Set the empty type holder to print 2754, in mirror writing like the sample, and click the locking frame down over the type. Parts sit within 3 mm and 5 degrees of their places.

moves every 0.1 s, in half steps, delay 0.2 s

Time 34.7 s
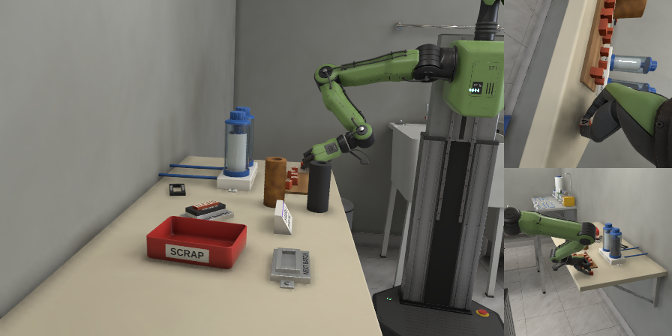C514 R552589619447556564424501435003t515533624i517559626m506544568r490541559e572516658

R500474500m500500497r500501498e500472502
R500456500e500456498
R500446502i501484494m500501497r500501499e497450496
R500440502e497448494
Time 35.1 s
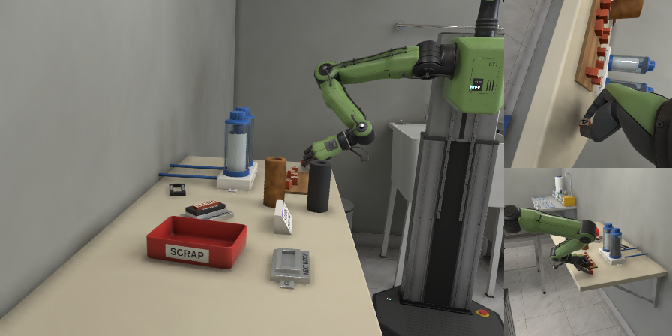C514 R552586619447556564424502435003t515533624i517559626m506544565r490542557e573513658

R498444500e497450496
R498452500e500452500
R498464502e503458504
R500480502
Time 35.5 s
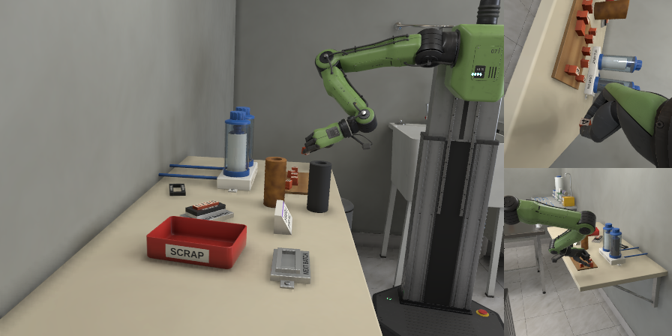C514 R552574619446555564424501435003t515533624i516559626m506545563r490543556e572503657

hold
hold
hold
hold
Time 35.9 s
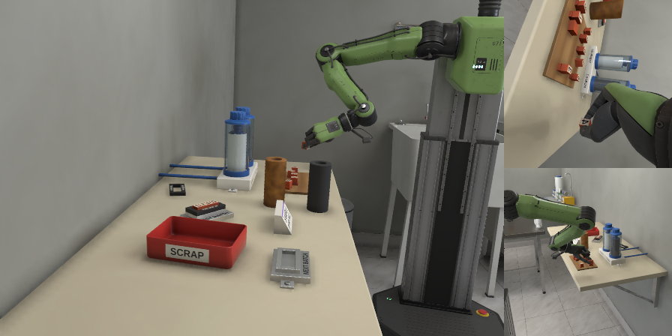C514 R552571619447556564424501435003t515533624i516559626m506545563r490543556e573497658

R509500472483498495500
R516502442466496490500
R524504410454492484500
R530504391451484477500
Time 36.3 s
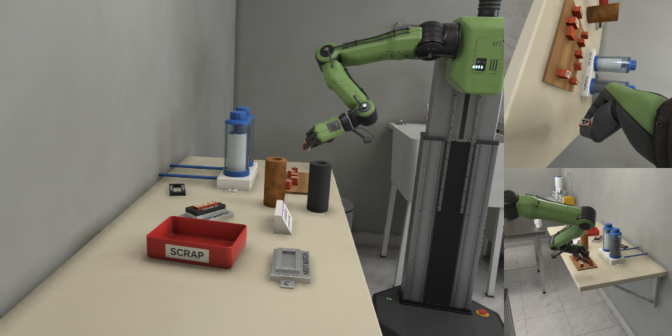C514 R553571615447561559424498435003t515533624i516559626m506545563r490543556e572497658

R535506382452474470500
R536508379459464467500
R538512379467456464500
R539516381471450463500
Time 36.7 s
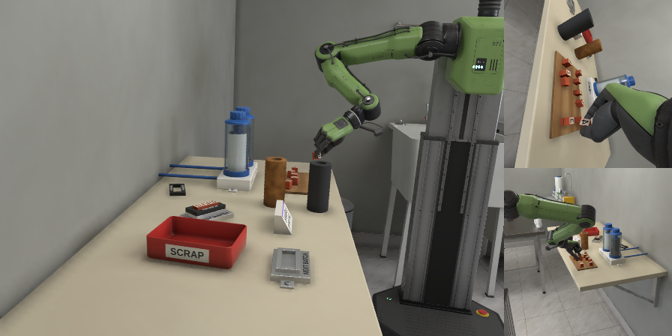C514 R560573592454584528432487427003t515533624i516559626m506545563r490543556e571496654

R538514387474444460500
R536506398476444458500
R536496410477444455500
R533486425477446453500
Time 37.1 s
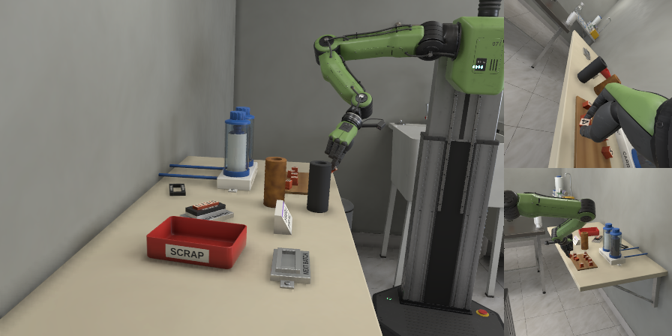C514 R568577568474597497458486410003t515533624i516559626m506545563r490543556e568490648

R530472443475446452500
R527456462472450450500
R525444479473456452500
R521440494474462458500
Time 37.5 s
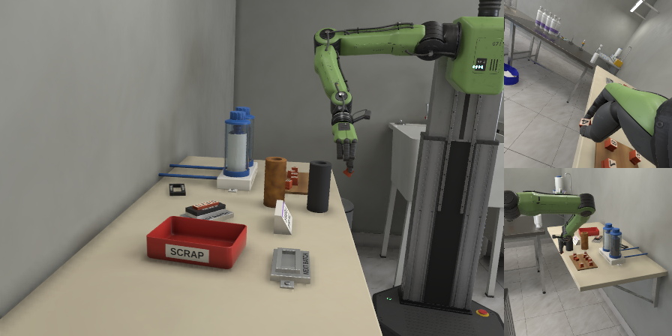C514 R576573553512597478489479403003t515533624i516559626m506545563r490543556e567485643

R517446503478470468500
R511458506483478477500
R507476505492488487500
R504492501497496494500
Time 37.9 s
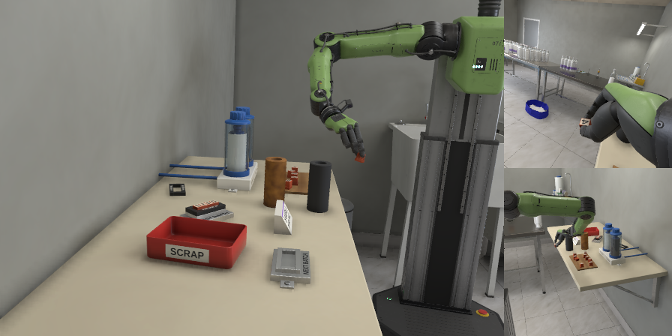C514 R581561551543585470505464407003t515533624i516559626m506545563r490543556e567488646

hold
hold
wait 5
B501500500
Rt503515495 B506500500
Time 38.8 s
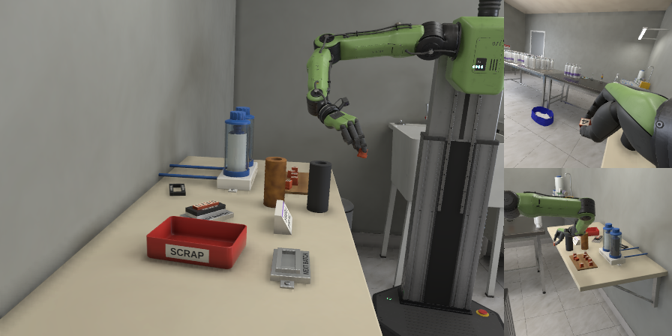C514 R582559551548582469507462408003t515533624i516559626m506545563r490543556e568489646

B512500501
B519500502
B525500503
B532500503
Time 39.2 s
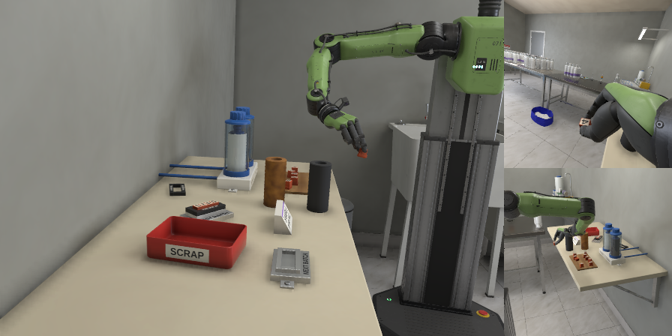C514 R581559550547582469507461408003t516533624i516558626m506545563r490543556e567489644

B537500504
B543500504
B548500505
B554500505
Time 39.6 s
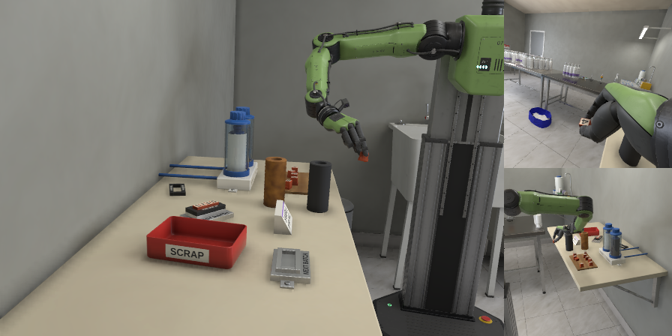C514 R579559537548582469507461408003t516533624i516558626m506545563r490543556e564489631

R500502498 B558500506
B563500506
B566501506
B569501507
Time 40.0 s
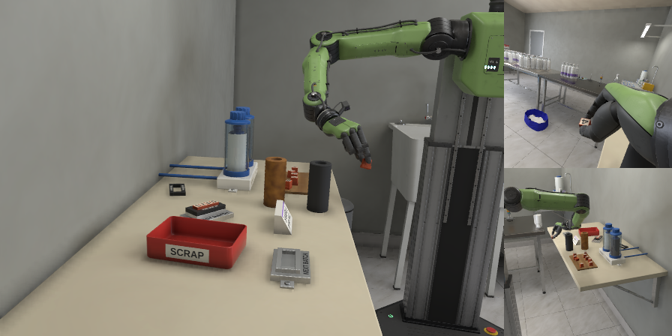C514 R575559514548582470509461408003t516533624i516558626m506545563r490543556e559489608

B572501506
B574500505
B576500506
B577501507
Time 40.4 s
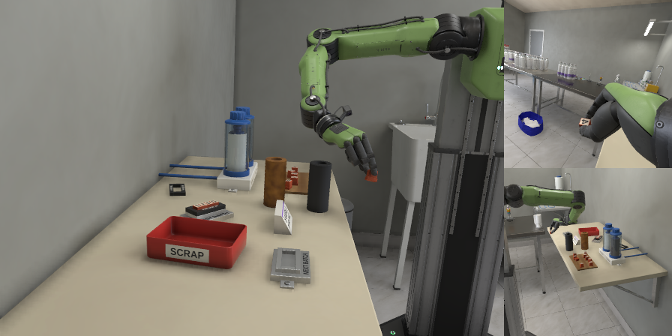C514 R571559484549582471510462408003t516533624i516558626m506545563r490543556e553489578

B578501508
B577501506
B576500505
B575500506
